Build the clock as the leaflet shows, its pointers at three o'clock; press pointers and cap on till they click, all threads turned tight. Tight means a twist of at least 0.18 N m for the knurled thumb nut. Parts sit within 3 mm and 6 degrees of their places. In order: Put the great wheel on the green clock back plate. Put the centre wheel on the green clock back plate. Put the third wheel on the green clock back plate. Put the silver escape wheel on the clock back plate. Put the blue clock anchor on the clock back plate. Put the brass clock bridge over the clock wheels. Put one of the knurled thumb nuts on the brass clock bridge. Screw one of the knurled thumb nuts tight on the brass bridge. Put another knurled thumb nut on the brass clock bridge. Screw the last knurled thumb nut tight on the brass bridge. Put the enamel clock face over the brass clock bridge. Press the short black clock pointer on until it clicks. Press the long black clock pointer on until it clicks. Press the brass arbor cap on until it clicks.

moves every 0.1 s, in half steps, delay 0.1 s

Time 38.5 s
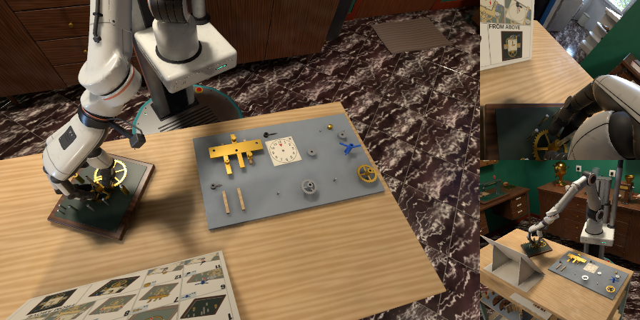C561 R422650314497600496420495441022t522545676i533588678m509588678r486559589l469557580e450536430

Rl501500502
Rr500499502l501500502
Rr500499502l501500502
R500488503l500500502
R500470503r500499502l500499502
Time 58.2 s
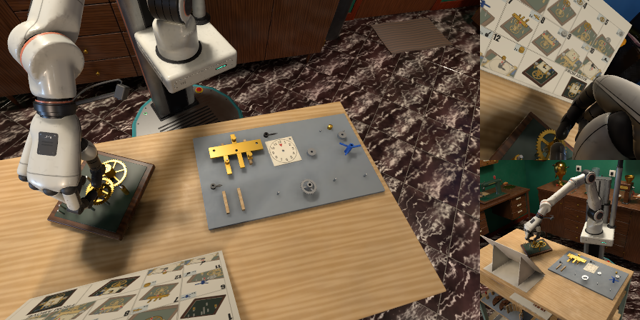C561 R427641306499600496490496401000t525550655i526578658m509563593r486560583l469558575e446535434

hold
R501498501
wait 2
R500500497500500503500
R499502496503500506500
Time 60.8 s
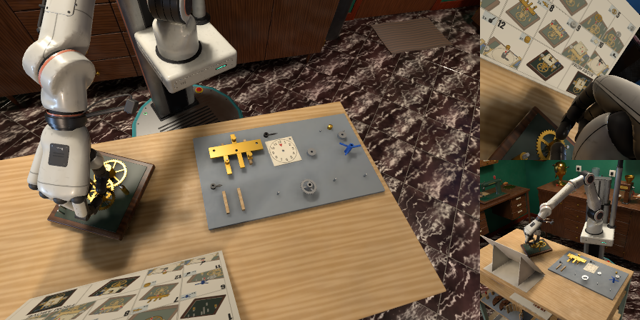C561 R427648305494600499491498400000t525550655i526578658m509563594r486559583l470557576e446537429

R500510500
R500510500
R501510501
R501508501
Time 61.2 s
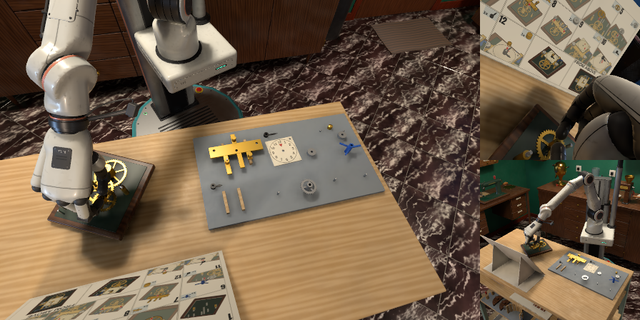C561 R427650305494600499491498400000t524550655i526578658m509563594r486559583l470557576e445537428

R501506501
R501504501i501495497m500500501r500500501l500500501
R501504501
hold
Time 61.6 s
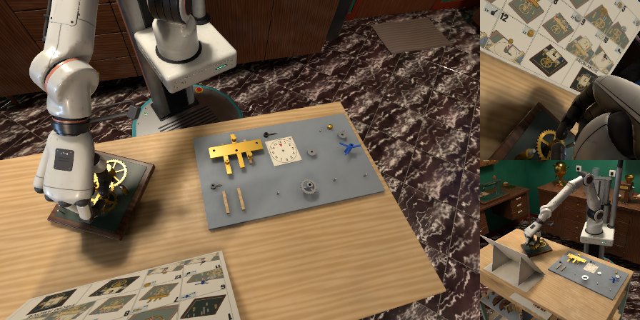C561 R427652305494600498491498400000t524550655i526578658m509563594r486559584l469557576e445537428

Rr500500499l501500500
Rt501505498i501494497m500500499l501501499
Rt501506498m500501497r499501497l500501498
Ri501493496m500501496l500501497
Rt501504498i501496497m500500499r500500499l500500499
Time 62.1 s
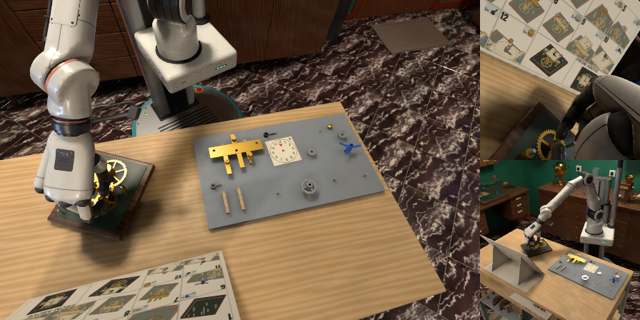C561 R427652305494600498491498400000t524550655i526578657m509564591r485560581l469558574e445537428

Rt500501500i500499500m500499502r501499501l501500501
Rt500499500i500501500r501499502
Rt500498500i500502500m500500502
Rt500497500i500503500
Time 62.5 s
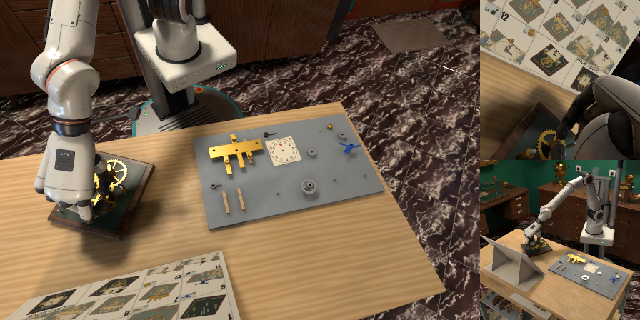C561 R427652305494600499491498400002t524548655i526580657m509563594r487559583l469558575e445537428

Rt500496500i499505500m500500502r500500502l500499502
Rt501495500i499508500m500499506r499499503l501497504
Rt501498499i499506499m500500503l501498504
Rt500501499m500500503r499499503l501498504
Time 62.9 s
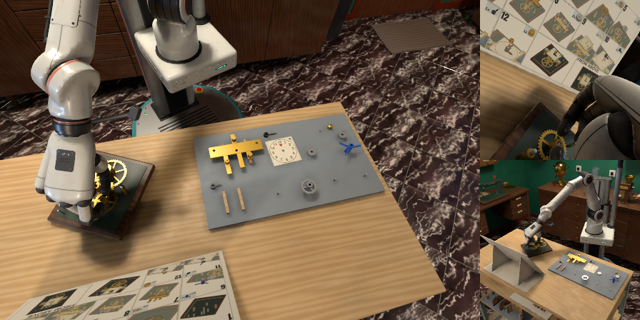C561 R427652305494600499491498400009t525544655i525587657m509562598r486558587l470556579e445537428

Rm499500506r500500503l500500502
Rt500501500m499498505r500500503l500500503
Rm500499504r500500503
Rm500501503r500500503l501500503
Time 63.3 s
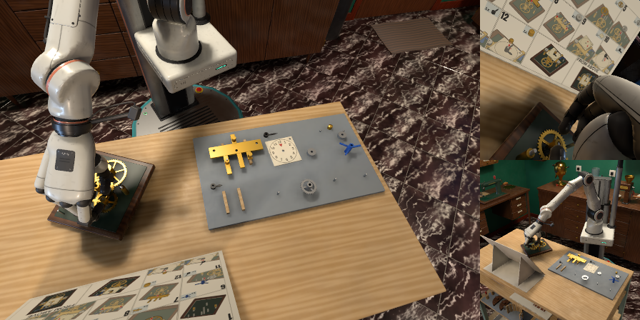C561 R427652305494600499491498400008t524546654i525588656m509561604r486558591l470555583e445537428

Rm500501502r500500503
hold
R500492500
R500472503
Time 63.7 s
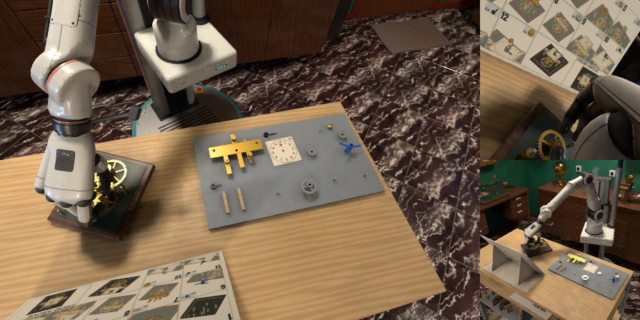C561 R427651305494600499491498400008t524546654i525588656m509562605r486558593l470555584e445537428

R511452503t500496500i499504500
R544448507500496500500t499490501i498509500
R578460509500490500500t499489500i499510500
R599472510501486499500
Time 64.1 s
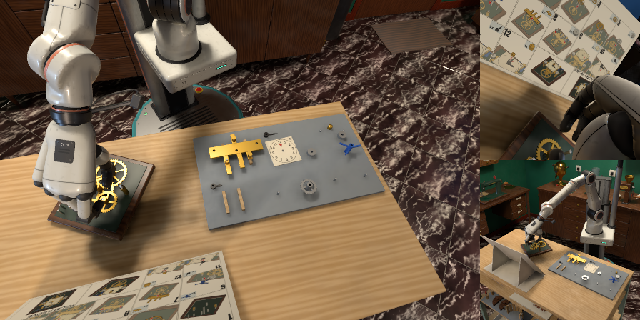C561 R438642306495600498495498400023t523535655i524598657m509562605r486558593l470555584e448535433

R605482510501486499500
R608488510500486497500
R610492510500486497500
R605494510500486497500
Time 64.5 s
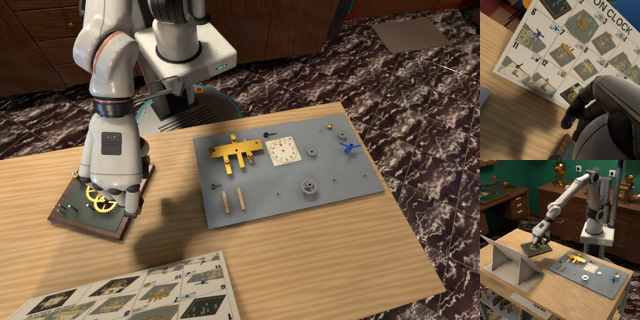C561 R461639308495600497506498400025t523534654i524599657m509562605r486558593l470555584e452534437

R608496510501486496500
R606496511501486496500
R609498511501486496500
R609500511500486497500
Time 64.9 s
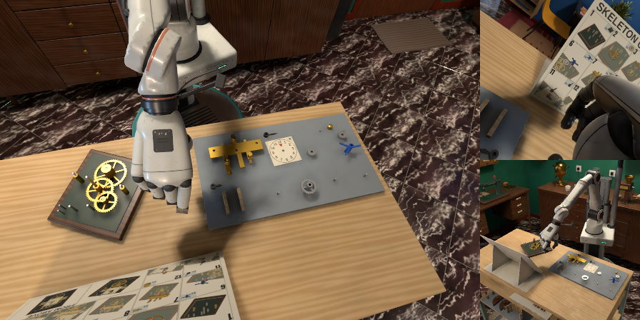C561 R485639311497600498516498401025t523534654i524599657m509562605r486558593l470555584e456534437

R605500510500486497500
R605500510501486496500
R608502510501486496500
R605504510501488496500
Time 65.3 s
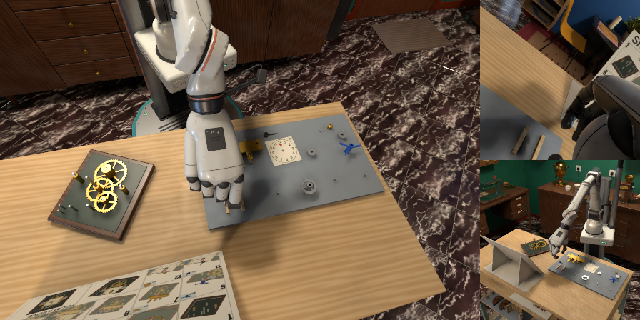C561 R508639313498600498526499403025t523534654i524599657m509562605r486558593l470555584e461535434

R608506510500486497500
R608508510500486497500
R605510510501486496500
R602512510500486494500
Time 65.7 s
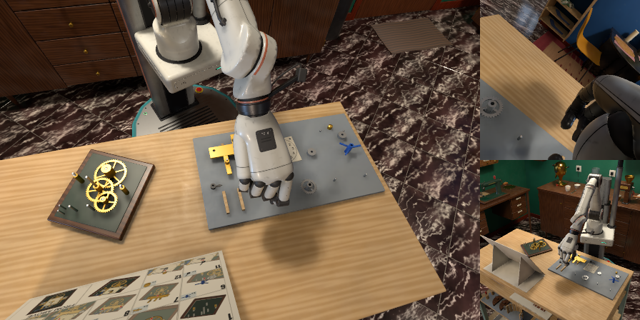C561 R531642315499600499536500407025t523534654i524599657m509562605r486558593l470555584e468538429

R599514510499488496500
R588518510500490497500
R574522508500490497500
R550524504500492497500
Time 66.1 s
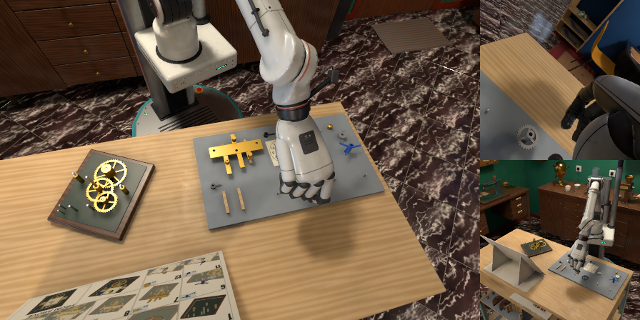C561 R549646317499600499543500410025t523534654i524599657m509562605r486558593l470555584e476542424

R528522502
R510512501
hold
hold
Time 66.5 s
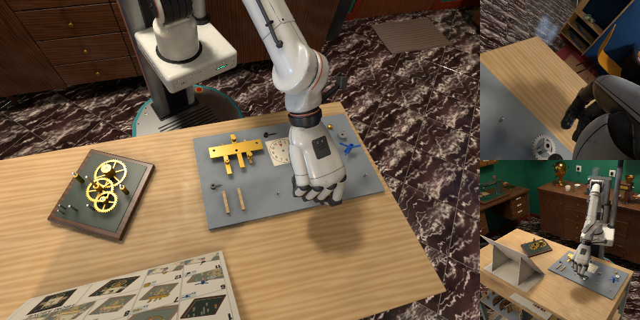C561 R552649317500600499544499410025t523534654i524599657m509562605r486558593l470555584e478544422

hold
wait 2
R496498501
hold
R497498500
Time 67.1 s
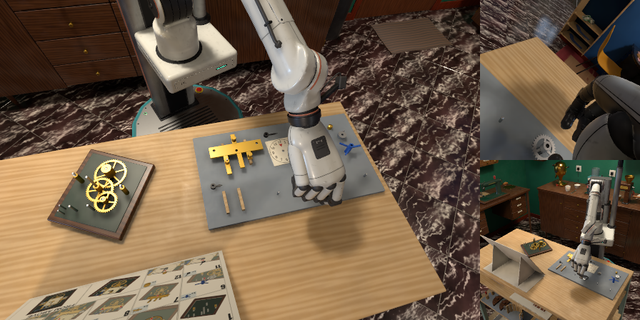C561 R552649317500600499544499410025t523534654i524599657m509562605r486558593l470555584e478543422

hold
hold
R501506504
R507512507
R507516507
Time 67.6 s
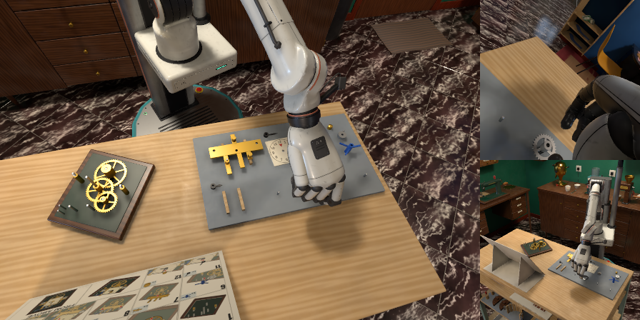C561 R553651318500600499544499410025t523534654i524599657m509562605r486558593l470555584e478544422

R504516504
R500518503
R499520501
R499518501
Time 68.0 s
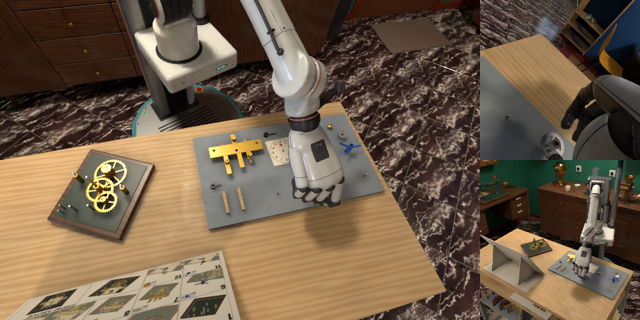C561 R553655318500600499544499410025t523534654i524599657m509562605r486558593l470555584e479545421

R499514501t501505500i500497500
R499508501t501508500i500495500
R499504501t501506500i501495500
R499502501t500498500i501495500
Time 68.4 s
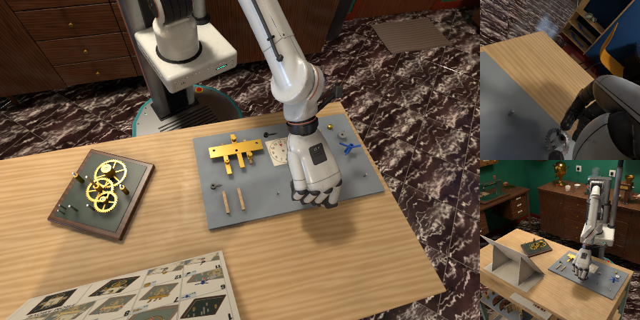C561 R553657318500600499544499410019t524538655i524595657m509562605r486558593l470555584e480545420

Ri500499500
Rt500501499i500498499m500500499r500500499l500500499
Rt500504499i500498499m500500496r500500496l500501497
Rt500505499i500496499m500500495r500500496l501500496
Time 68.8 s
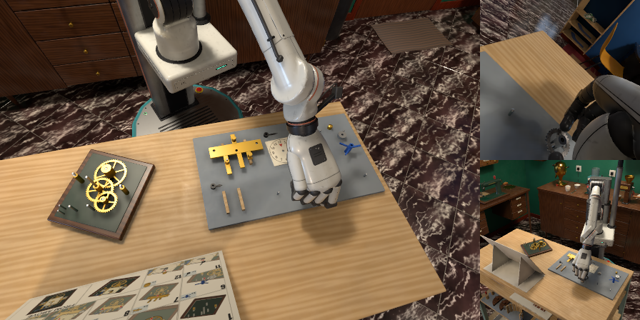C561 R553657318500600499544499410019t524537654i524594656m509562602r486558591l470556582e480545420

Rm500500495r500500496l501501496
Rm500500496r500501496l500501497
Rm500500496l500501497
Rm500501497r500501498
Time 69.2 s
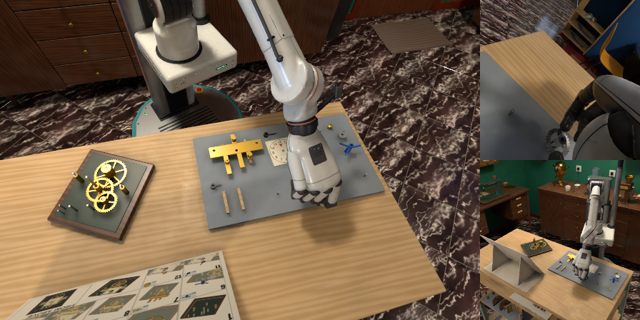C561 R553657318500600499544499410019t524538654i524594657m509562597r486558586l470557578e480545420

hold
R497498500
R497488500
R499474501
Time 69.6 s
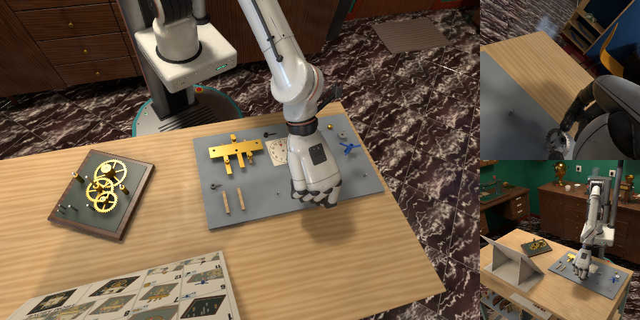C561 R553656318500600499544499410020t524538654i524594657m509563596r486559586l470557577e480545420

R499450501
R494432500i501495498m500500499r499501499l500501499
R469424498t501506499i501494498m500500498r499501497l500501498
R439424494t501506498m500500497r500501497l500501497
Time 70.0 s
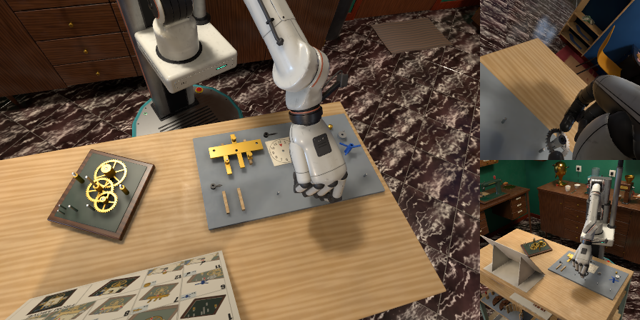C561 R551644318500600499544499410019t524538655i524594657m509563595r486559584l469558576e476542425

R414442491501498499500t501507498i501493497m500501496r500501497
R399460489r500501497l500501498
R391474489
R391478489m500500498r500501498l500501498
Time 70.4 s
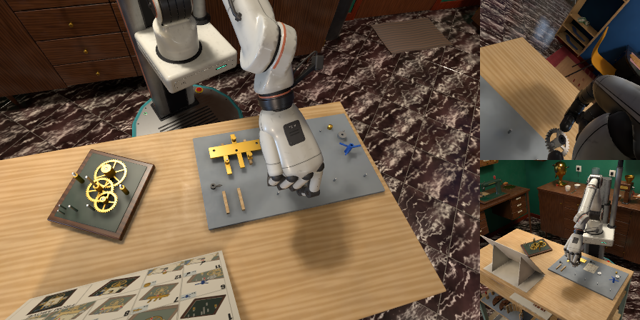C561 R531635315501600499544498410020t525538655i524594657m509564591r486560581l469559573e466537430

R388482489
R391486489
R391488489
R391490489
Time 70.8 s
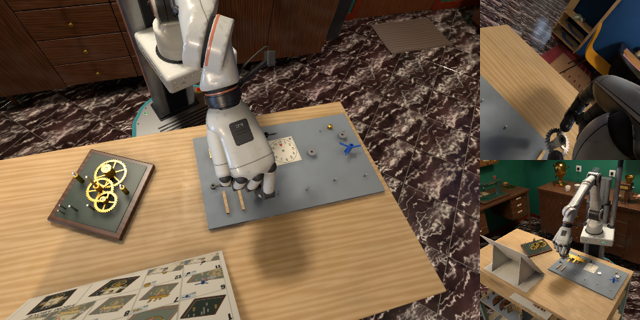C561 R504631312501600499544498410020t525538655i524594657m509564589r486561580l468560572e459535434

R391494489
R388496489499500501500
R391498489
R388498489
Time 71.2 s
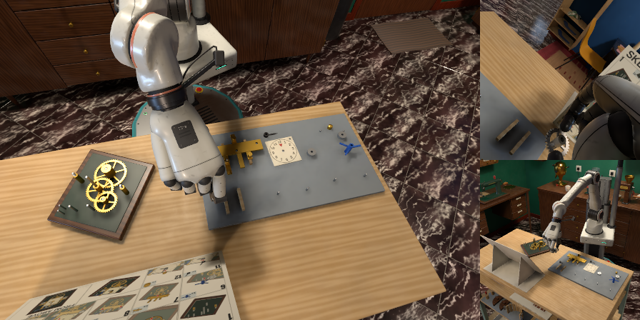C561 R480631309501600498544498410020t525538655i524594657m509564589r486561580l468560572e454534435

R391500489
R388502489500500503500
R388506489
R391506489
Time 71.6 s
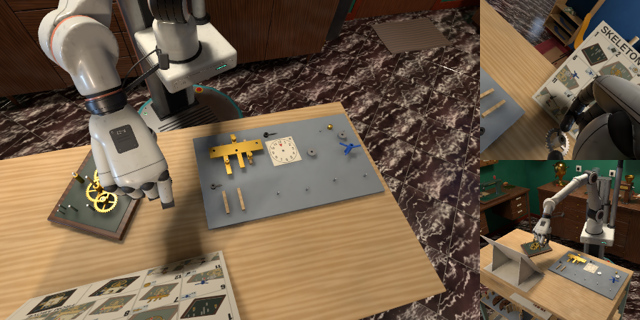C561 R459631306501600498545498411020t525538655i524594657m509564589r486561580l468560572e449535432

R394508489
R392512490
R392518490
R392522490
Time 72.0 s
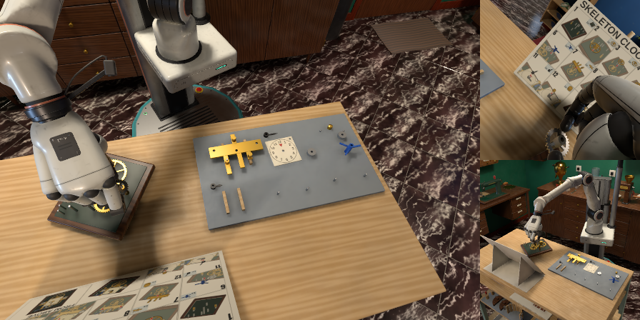C561 R433635303501600498545498411020t525538655i524594657m509564589r486561580l468560572e442538426

R408526491
R424532492
R453534496
R479532499
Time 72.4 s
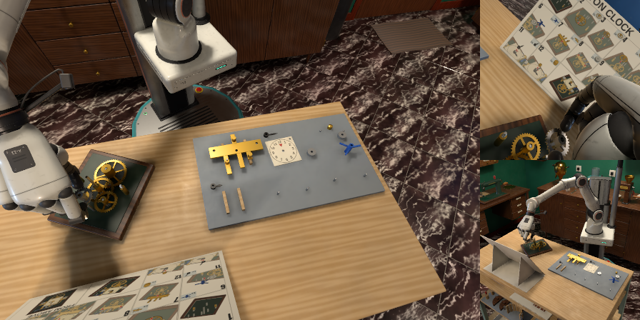C561 R419641301501600499545498411020t525538655i524594657m509564589r486561580l468560572e435542419

R494520500
hold
R501498504499500501500
hold
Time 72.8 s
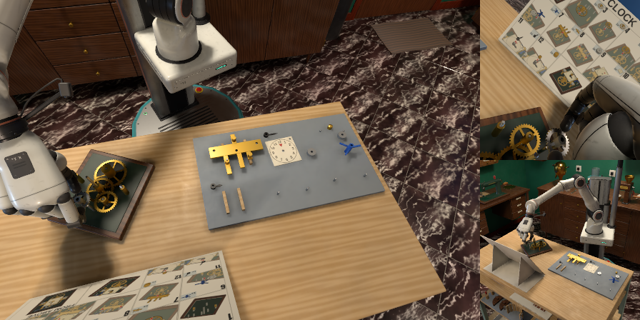C561 R418644301500600498544498410020t525538655i524594657m509564589r486561580l468560572e434543419

R501498501499500501500
Rt499506498
hold
hold
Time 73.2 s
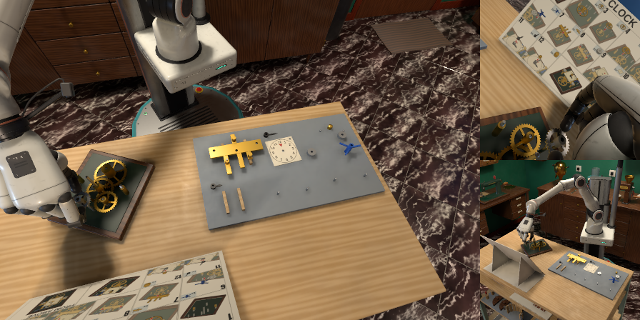C561 R418644301500600498544498410020t524538655i524594657m509564589r486561580l468560572e435543419

hold
R503496503
hold
hold
hold
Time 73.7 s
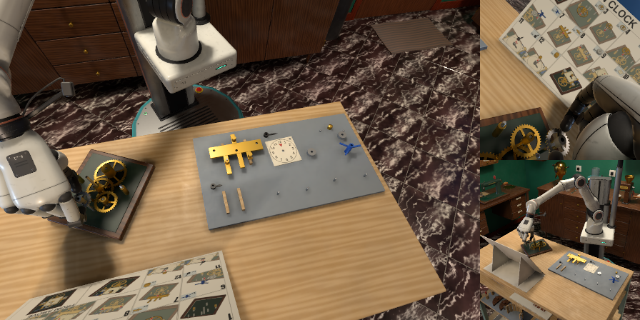C561 R419644301500600498544498410020t524538655i524594657m509564589r486561580l468560572e435543419

R501500501
R501502501500500497500
R501504504499500496500
R500504503
hold
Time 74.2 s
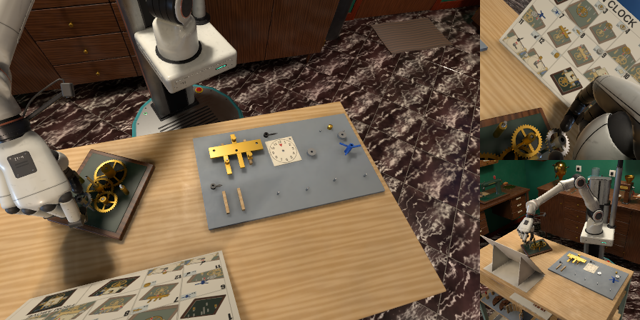C561 R419645301502600497544497410020t524538655i524594657m509564589r486561580l468560572e434543419

R501502501
hold
R500502503
hold
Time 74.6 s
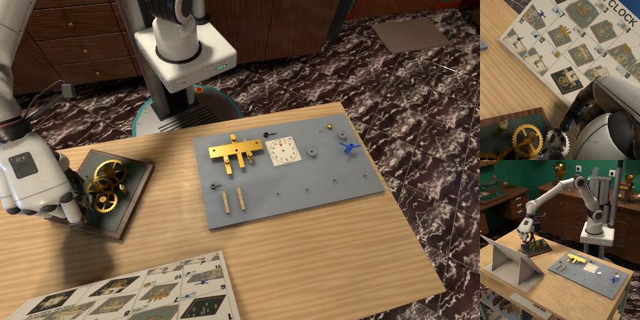C561 R419646301502600497544497410020t524538655i524594657m509564589r486561580l468560572e434543418

R501500501
R501500501
R501502501
R501506501
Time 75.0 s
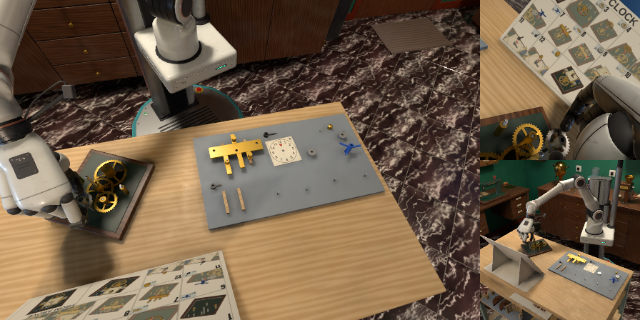C561 R419647301502600497544497410020t524538655i524594657m509564589r486561580l468560572e434543418

R501508501
R503510503
R503510503
R501510501
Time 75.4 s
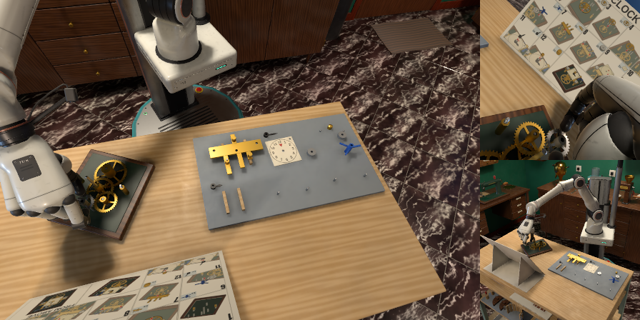C561 R419649301502600497544497410020t524538655i524594657m509564589r486561580l468560572e434544417

R500508503
R500508503
R501508501
R501510501
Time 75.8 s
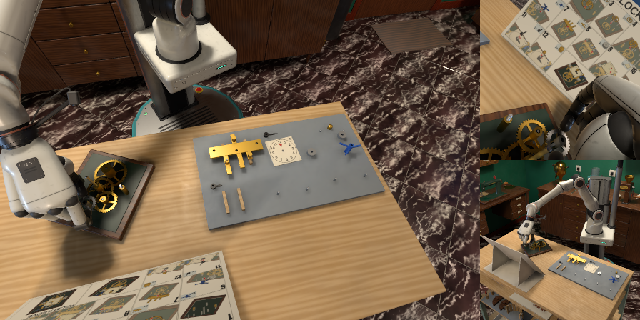C561 R419651301502600497544497410020t524538655i524594657m509564589r486561580l468560572e434544417

R501510501
R501510501
R501508501
R500508503
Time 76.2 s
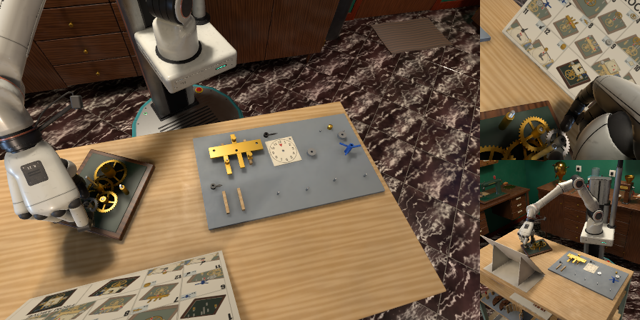C561 R419654301502600497544497410020t524538655i524594657m509564589r486561580l468560572e433545416

R500506503
R501504501
hold
hold
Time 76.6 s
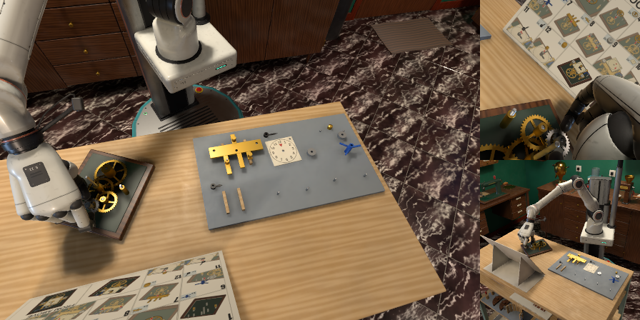C561 R419655301502600497544497410020t524538655i524594657m509564589r486561580l468560572e433545415

hold
Rt501503499i501496499
Rt500500501i500499500
Rt500499500i500501500
Rt500498500i500502500
R500502503t500497500i500503500
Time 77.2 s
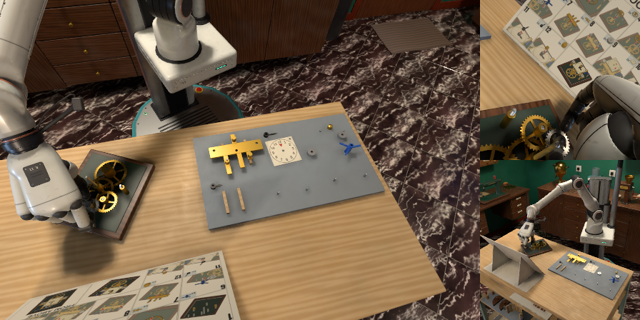C561 R419655301502600497544497410022t524536655i524595657m509564589r486561580l468560572e433545415

Rt499497500i499503500
hold
Rt500500499i500502500m500499503r500499502l500499502
Rt500501500m500499508r500498506
